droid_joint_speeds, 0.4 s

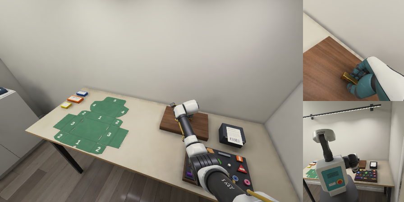R joints 33 13 62 -6 -63 29, 604 -399 55, 0 1 -100, 85 -53 -1, 8, tips 15 33 124, 21 57 125, 4 56 125, -12 55 122, -28 57 109. Torso joints 442. Base. Camera 76 -26 706, 75 -19 -63, -25 -97 0

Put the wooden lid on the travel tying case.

[0.00, 0.00, 0.00, 0.00, 0.01, 0.00, 0.99, 0.000, 0.008, -0.002, 0.000, -0.005, -0.001, 0.000, -0.003, -0.002, 0.000, 0.002, -0.001, -0.001, 0.006, 0.001, 0.000, 0.000, 0.000, 0.000]
